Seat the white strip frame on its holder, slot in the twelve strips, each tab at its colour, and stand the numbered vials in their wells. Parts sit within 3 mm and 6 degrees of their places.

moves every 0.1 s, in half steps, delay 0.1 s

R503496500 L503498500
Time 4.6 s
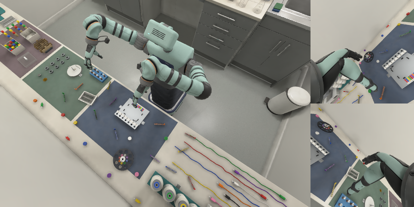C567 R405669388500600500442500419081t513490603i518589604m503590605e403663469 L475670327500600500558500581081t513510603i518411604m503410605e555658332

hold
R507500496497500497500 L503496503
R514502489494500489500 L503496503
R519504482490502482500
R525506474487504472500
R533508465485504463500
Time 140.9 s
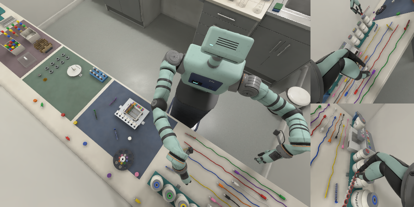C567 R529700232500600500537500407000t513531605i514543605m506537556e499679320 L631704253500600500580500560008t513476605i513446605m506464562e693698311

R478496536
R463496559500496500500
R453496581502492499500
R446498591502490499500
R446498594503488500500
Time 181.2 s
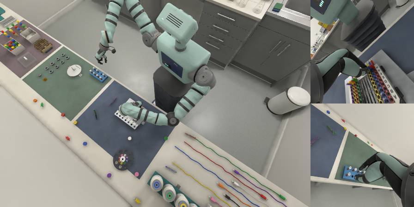C567 R399706418500600500411500455008t512524605i513553605m505536563e451628487 L463744340498600498449497414000t513468605i514456606m506463556e520706309

hold
L502498499502500499500
hold
hold
hold
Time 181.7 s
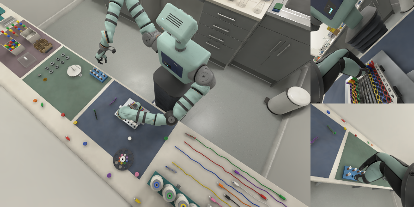C567 R400706418500600500411500455008t512524605i513553605m505536563e451628487 L463744340503600506449507414000t513468605i514456606m506463556e518704310

Lt500494498i500502498
L503496500t500497499i500501499
Lt500501500i500499500
hold
Lt501501500i500498501
Lt501502500i500496501
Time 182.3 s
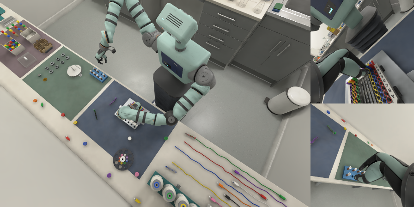C567 R399706418500600500411500455008t512524605i513553605m505536563e451628487 L463744340503600506449507414000t513470605i514456606m506463556e518704310

Lt500503500i499495501
Lt500507499i498485500m500500503
Lt499505499i498490499m500500504
Lt499502500i499494499m500500505
Li500500499m500501503
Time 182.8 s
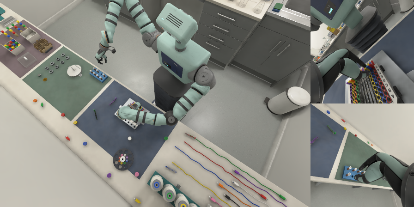C567 R399706418500600500411500455008t512524605i513553605m505536563e451628487 L463744340503600506449507414008t513476604i513447606m506464558e518704310

L503490500498500501500m500500502
L504482502495500504500t500499500
L504472502493494504500
L503464500493486504500e510494490
L504458499494476502500
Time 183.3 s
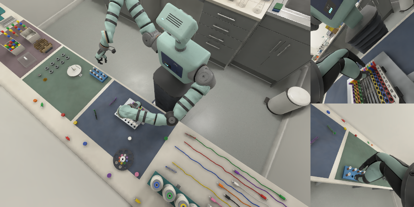C567 R399706418500600500411500455008t512524605i513553605m505536563e451628487 L463741340502600502451503413008t513475605i513446605m506464562e519703308

L504456499498468501500
L503454497500464500500m500500501
L505456496500462500500
L505456496500462500500
L506456495500464500500
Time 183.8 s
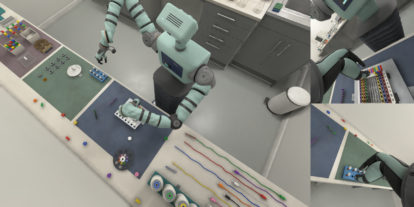C567 R399706418500600500411500455008t512524605i513553605m505536563e451628488 L463729339500600500479500402007t513475605i513446605m506464562e524700302

L506454495501464502500
L506456492501462502500
L508458491502462499500
L508458488502464499500
L509458485500464500500
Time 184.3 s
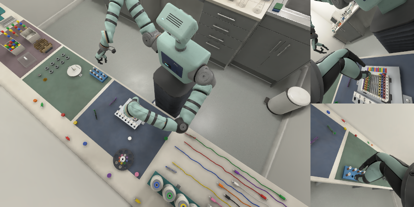C567 R399706418500600500411500455008t512524605i513553605m505536563e451628488 L464718337500600500515500401007t513475605i513446605m506464563e531696296

L512460483500462500500e527488483
L515462480501462502500
L516466476501464502500
L517472470500464500500
L519476466500462500500
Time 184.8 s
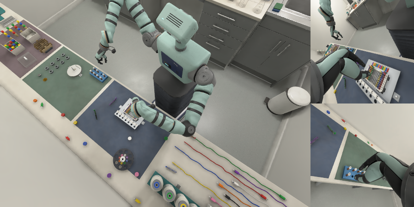C567 R399706418500600500411500455008t512524605i513553605m505536563e451628488 L466708332500600500549500413007t513475605i513446605m506464563e539692290

L520484465500462500500
L522490464500464500500
L521494462500464500500
L521496462500462500500
L521498462500462500500
